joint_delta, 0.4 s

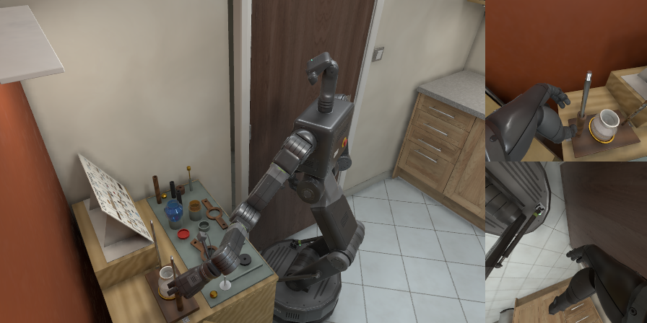R joints -15 8 -30 100 -16 -115 21, 91 -196 717, -81 -41 -42, 54 -26 -80, 96, tips 15 -12 123, 21 106 124, 4 106 125, -13 107 122, -28 104 102. L joints 23 45 100 75 14 -95 -18, 140 802 1003, 52 -17 -84, -32 -95 -1, 43, tips 15 -18 124, 23 -76 125, 6 -76 125, -10 -41 64, -22 -40 57. Torso joints 382. Base. Camera -422 1314 2055, 42 -68 -59, -85 -53 0

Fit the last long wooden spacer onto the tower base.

R500500500500501500500500 L479472520598534407462501t500500500i500500500m500500500r500500501l500500501
